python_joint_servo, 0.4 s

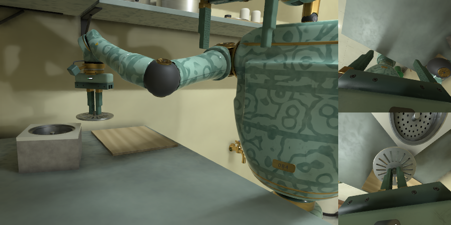R joints 88 -5 72 99 46 138 6, 414 -520 964, -2 0 -100, 50 -87 -1, 13. L joints 134 4 -90 80 164 -121 119, 434 -35 1164, 0 0 -100, 0 -100 0, 110. Torso joints 267. Camera 852 193 1116, -73 -65 -18, -67 74 4
right.servo_j([1.537, -0.081, 1.257, 1.735, 0.805, 2.417, 0.104])
right.gripper.move(0.013)
left.servo_j([2.333, 0.078, -1.568, 1.392, 2.860, -2.118, 2.084])
left.gripper.move(0.110)
torso.move(0.267)

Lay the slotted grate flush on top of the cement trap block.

right.servo_j([1.511, 0.048, 1.107, 1.292, 0.972, 2.495, 0.368])
right.gripper.move(0.000)
left.servo_j([2.333, 0.078, -1.568, 1.392, 2.861, -2.119, 2.084])
